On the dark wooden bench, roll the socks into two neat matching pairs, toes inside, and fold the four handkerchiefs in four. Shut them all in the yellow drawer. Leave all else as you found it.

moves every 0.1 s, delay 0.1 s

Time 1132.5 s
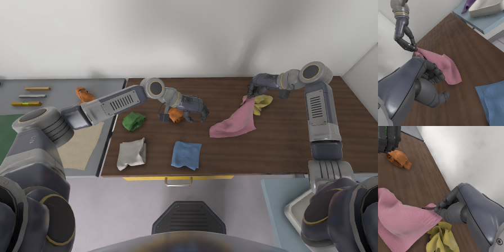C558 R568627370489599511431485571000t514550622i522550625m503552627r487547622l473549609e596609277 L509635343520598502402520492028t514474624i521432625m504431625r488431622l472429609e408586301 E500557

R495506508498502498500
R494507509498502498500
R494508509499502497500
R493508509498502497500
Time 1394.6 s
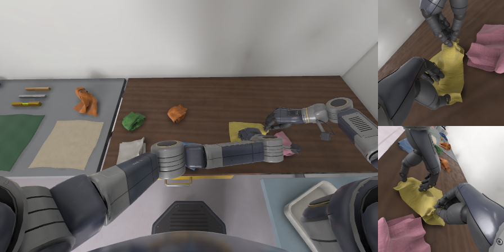C558 R591649341477597507407476529000t515548623i523558627m505545622r487547622l472549609e620584260 L568658325500600500489500401040t515481624i521426626m504426626r487425621l472423609e486604289 E500557

R500500497 L500500500500499500500
R499500498500500501500
R499500498
hold
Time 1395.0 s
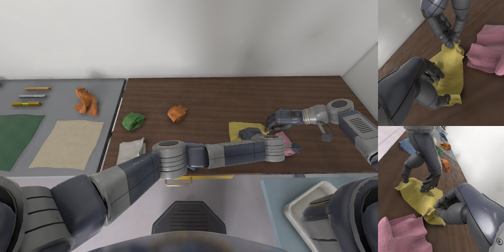C558 R591650340476597507408475529000t515548623i523558627m505545622r487547622l472549609e620585260 L568658326500600500490500400040t515481624i521426626m504426626r487425621l472423609e486604288 E500557

hold
R499499499
L499500499
L499501499
L499503499
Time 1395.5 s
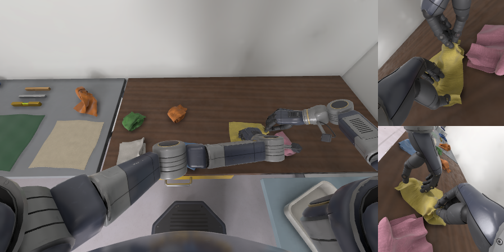C558 R591650340476597507408475529000t515548623i523558627m505545622r487547622l472549609e620585260 L568659326500600500490500400040t515481624i521426626m504426626r487425621l472423609e486604288 E500557

L499505499500499500500
L499507499
L499507499
L499508498
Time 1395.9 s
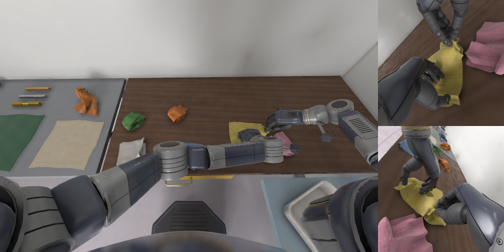C558 R591650340476597507408475529000t515548623i523558627m505545622r487547622l472549609e620585260 L568662326500600500491500400040t515481624i521426626m504426626r487425621l472423609e487604287 E500557

L499506499
L499504499
hold
hold
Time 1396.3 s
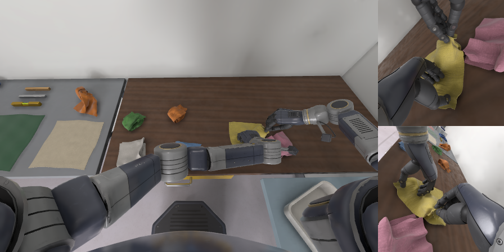C558 R591650340476597507408475529000t515548623i523558627m505545622r487547622l472549609e620585260 L568664325500600500491500400040t515481624i521426626m504426626r487425621l472423609e487605287 E500557

hold
hold
L499500499
L499501499m500500499
L499501499
hold
Lm500499500
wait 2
L499501499t500494500i500506500m500504501r500505500l500506500
hold
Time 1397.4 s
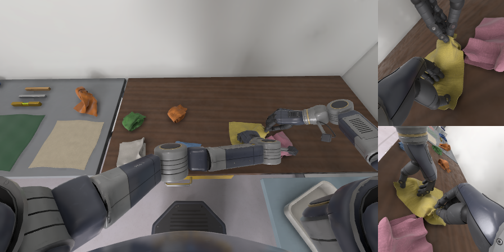C558 R591650340476597507408475529000t515548623i523558627m505545622r487547622l472549609e620585260 L568664326500600500491500400040t515481625i521426626m504426625r487425621l472424609e487605287 E500557

L498502499i500507500m500504501r500505500l500506500
Lt500495500i500507500m500505500r500505500l500505500
Lt500495500i500507500m500505500r500505500l500505500
L498503498t500495500i500507500m500506500r500505500l500505500
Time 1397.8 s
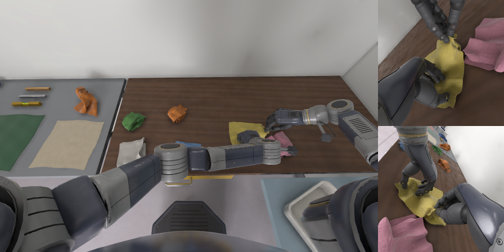C558 R591650340476597507408475529000t515548623i523558627m505545622r487547622l472549609e620585260 L568664326500600500491500400026t515474625i521434626m504432625r487433621l472432609e487605287 E500557

Lt500495500i500507500m500505500r500505500l500505500
Lt500495500i500507500m500505500r500505500l500505500
Lt500495500i500508499m500506500r500505500l500505500
Lt500494500i500508499m500506500r500505500l500505500
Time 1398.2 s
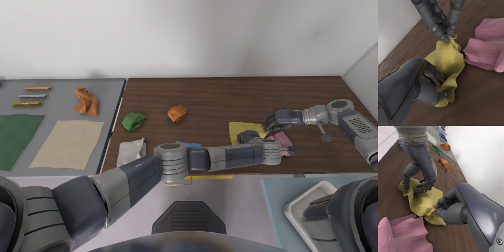C558 R591650340476597507408475529000t515548623i523558627m505545622r487547622l472549609e620585260 L568664326500600500491500400013t515468625i521442626m504438626r487439621l472438609e487605287 E500557

Lt500494500i500507500m500506500r500505500l500505500
Lt501494500i500506500m500506500r500505500l500505500
L498503500t501493500i500506499m500506500r500505500l501505500
Lt501493499m500506499r500505500l501505500
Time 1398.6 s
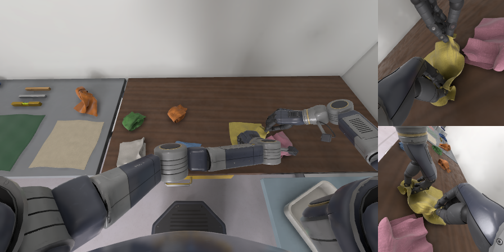C558 R591650341476597507408475529000t515548623i523558627m505545622r487547622l472549609e620585260 L568664325500600500491500400001t514464625i521449626m504446626r487445622l472445609e487605287 E500557

Lt501498499m500506500r500505500l500505500
Lt502489497i499506498m500502499r500505500l500504500
Lt503474490i498514495m500505497
Lt506460480i497521490m501508494
